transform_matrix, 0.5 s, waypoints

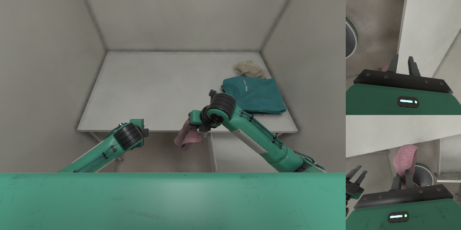R 427 -92 1071, 20 27 -94, 3 -96 -27, 12. L 438 146 1011, 53 0 -85, 85 0 53, 28. Base. Head 0 57. Camera 124 0 1638, 54 0 -84, 0 -100 0
right matrix: 0.980 0.025 0.199 0.427 -0.030 -0.962 0.270 -0.092 0.198 -0.271 -0.942 1.071; gripper: 0.012
left matrix: -0.005 0.851 0.525 0.438 1.000 0.003 0.005 0.146 0.003 0.525 -0.851 1.011; gripper: 0.028
base: 0.000 0.000 0.000
head: -0.001 1.000

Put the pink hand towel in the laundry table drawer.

right matrix: 0.994 0.010 0.104 0.404 -0.027 -0.935 0.355 -0.147 0.101 -0.355 -0.929 0.891; gripper: 0.006
left matrix: -0.005 0.851 0.526 0.437 1.000 0.003 0.005 0.145 0.003 0.526 -0.851 1.011
head: -0.003 1.000
